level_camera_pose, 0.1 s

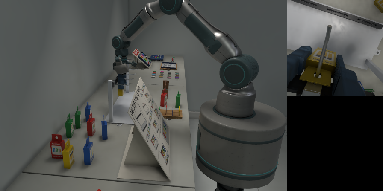R -119 462 1405, -1 100 -1, -13 -1 -99, 49. Base. Camera 611, 0 34 94, 100 -1 0
R470615601499600499487499401049 B500500500

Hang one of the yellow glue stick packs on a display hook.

R470616601499600499487499401063
